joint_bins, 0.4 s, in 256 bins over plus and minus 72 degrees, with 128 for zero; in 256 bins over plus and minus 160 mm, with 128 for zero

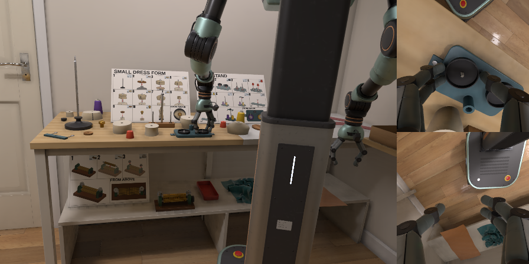R joints -43 2 98 2 -54 -90, 111 -246 767, 0 0 -100, 0 100 0, 59, tips 0 -39 145, 12 38 146, -12 38 146. L joints -17 16 87 16 -69 -39, 298 338 790, 1 0 -100, -78 62 -1, 57, tips 0 37 145, 12 -37 147, -12 -37 147. Torso joints 914. Base. Camera -1032 174 1151, 95 13 -27, 15 -99 6

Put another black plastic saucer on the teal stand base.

128 128 128 128 128 128 121 128 128 128 128 128 128 128 128 128 128 128 128 128 128 128 155 128 132 128 128 126 128 128 125 128 128 128 128 128
